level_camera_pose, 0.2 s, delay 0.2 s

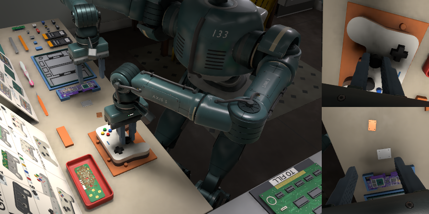R -192 604 865, 0 100 0, -85 0 -53, 60. L -63 671 664, 0 100 0, -85 0 -53, 19. Base. Camera 725, 3 64 77, 100 -5 0
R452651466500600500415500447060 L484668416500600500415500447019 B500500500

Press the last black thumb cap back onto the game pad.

R452651466500600500415500447061 L484667416500600500415500447000
